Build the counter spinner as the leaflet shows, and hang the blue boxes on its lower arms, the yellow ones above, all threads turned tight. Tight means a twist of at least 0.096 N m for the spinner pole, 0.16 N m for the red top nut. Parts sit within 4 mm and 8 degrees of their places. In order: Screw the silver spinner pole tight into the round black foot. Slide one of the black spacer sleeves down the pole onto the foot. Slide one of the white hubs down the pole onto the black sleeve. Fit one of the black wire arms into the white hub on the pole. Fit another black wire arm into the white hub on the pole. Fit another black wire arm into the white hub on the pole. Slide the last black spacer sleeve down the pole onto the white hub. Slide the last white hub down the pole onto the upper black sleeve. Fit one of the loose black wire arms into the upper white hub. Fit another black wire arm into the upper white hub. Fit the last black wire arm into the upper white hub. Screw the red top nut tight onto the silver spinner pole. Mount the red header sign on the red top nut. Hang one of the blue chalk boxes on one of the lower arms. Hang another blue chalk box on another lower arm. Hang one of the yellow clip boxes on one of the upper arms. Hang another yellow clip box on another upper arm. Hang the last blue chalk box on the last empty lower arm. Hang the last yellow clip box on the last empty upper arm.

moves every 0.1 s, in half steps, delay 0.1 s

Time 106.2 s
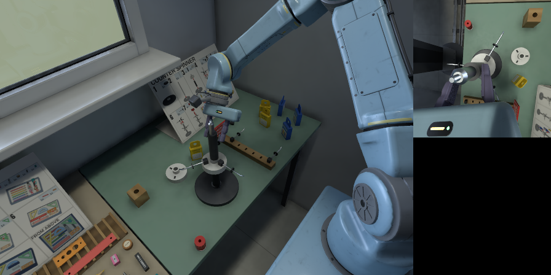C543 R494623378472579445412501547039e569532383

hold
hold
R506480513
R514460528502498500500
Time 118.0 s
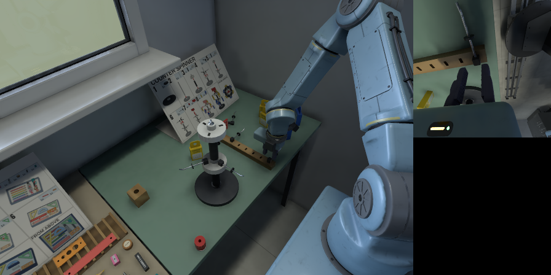C543 R550671396499600498573499432027e586546392

R498538500
R495540503
R493530505502500500500
R495516503
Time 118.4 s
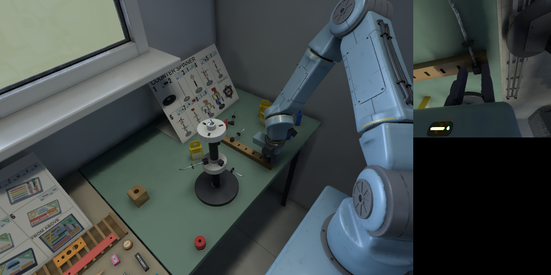C543 R549677396498600498573500431027e585552395

hold
hold
R498500502500500500473
hold
hold
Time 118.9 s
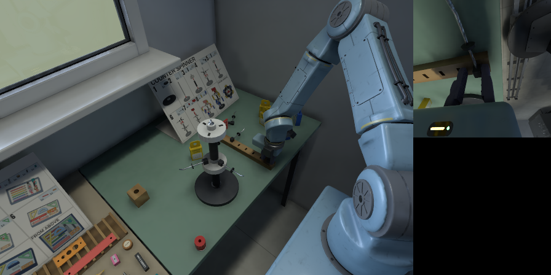C543 R549679397498600498573500431026e584554396

hold
hold
R500500500
R500498500
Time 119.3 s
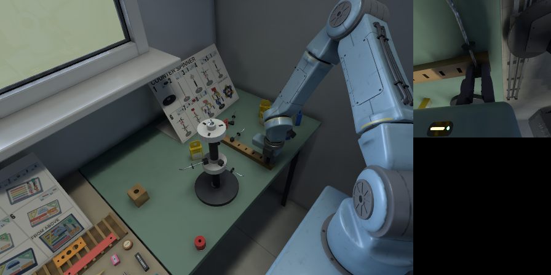C543 R549679397498600498573500431012e584554396

R500486500
R500474500
R500470500
R500474500e512480489
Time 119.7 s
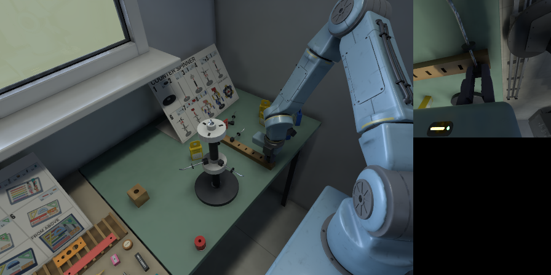C543 R549676397498600498573500431012e585551394

R500486500e511490495
Re502496498
hold
hold
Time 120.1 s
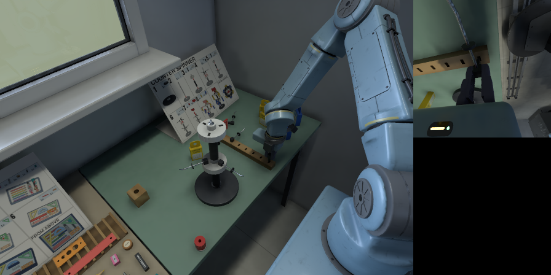C543 R549672397498600498572500431012e586548393

R494478501496520497500
R486454502495542493500
R477430503495554491500
R467412502495560489500
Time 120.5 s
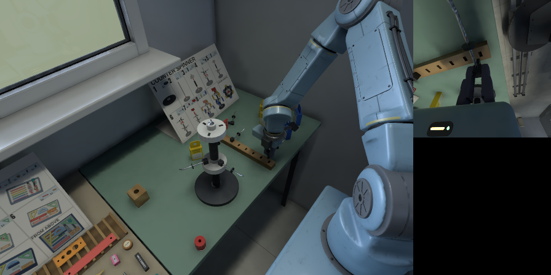C543 R547666397501600496556496418012e585541389

R460402496495562489500e489440462
R455400492497562492500e486438458
R453402487499562492500e476438454
R448404485501564490500e468440451
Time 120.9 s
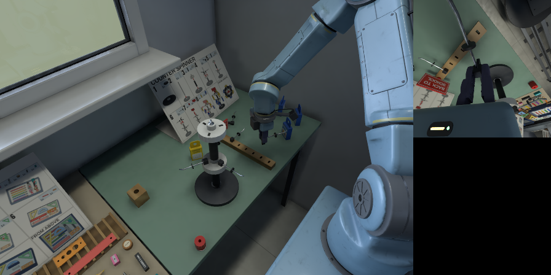C543 R538644396505600493512492401012e581527380

R446408482503564492500
R446412478503562492500
R445416474505562495500
R443422474507562495500
